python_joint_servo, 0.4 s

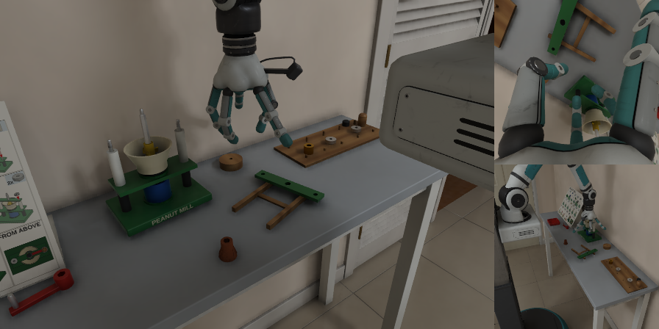R joints -15 37 112 1 31 -66, 528 125 1010, 0 0 -100, 17 98 0, 56, tips 0 -35 146, 111 -36 131, 21 29 147, -22 30 146, -110 -36 131. Torso joints 863. Base. Camera -6 458 1288, 74 -46 -49, -55 -83 -4
arm.servo_j([-0.256, 0.641, 1.961, 0.013, 0.539, -1.150])
arm.gripper.move(0.056)
arm.move_thumb(0.000, -0.035, 0.146)
arm.move_index(0.111, -0.036, 0.131)
arm.move_middle(0.021, 0.029, 0.147)
arm.move_ring(-0.022, 0.030, 0.146)
arm.move_little(-0.110, -0.036, 0.131)
torso.move(0.863)
base.move(0.000, 0.000, 0.000)

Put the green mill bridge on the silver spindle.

arm.servo_j([-0.133, 0.759, 2.049, 0.013, 0.335, -1.645])
arm.gripper.move(0.048)
arm.move_thumb(0.000, -0.030, 0.146)
arm.move_index(0.113, -0.037, 0.129)
arm.move_middle(0.018, 0.026, 0.146)
arm.move_ring(-0.019, 0.026, 0.146)
arm.move_little(-0.112, -0.036, 0.129)
